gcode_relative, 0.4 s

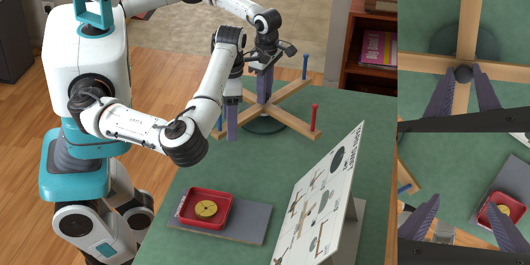R 394 -211 192, 0 0 -100, -6 -100 0, 80. L 539 39 88, 0 1 -100, -63 -77 -1, 30. Base. Camera 196 -1440 1183, 7 77 -63, 99 -12 -3

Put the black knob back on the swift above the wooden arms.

T2 G91 G1 X0.3 Y0.3 Z-0.2 A0.2 B-0.2 C-49.4 S19.6
